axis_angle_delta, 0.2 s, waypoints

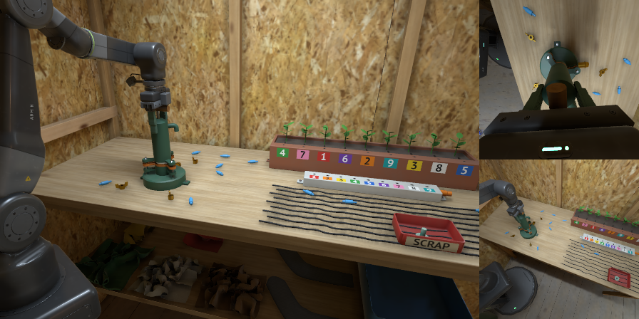R 536 129 1059, 1 0 -100, 89 46 1, 58. Base. Camera -8 -716 1341, 69 62 -38, 67 -74 0

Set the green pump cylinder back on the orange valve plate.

position: 0.0 0.0 -0.3; rotation: -0.52 0.82 0.22 0.1; gripper: 4.6
base: 0.0 0.0 0.0
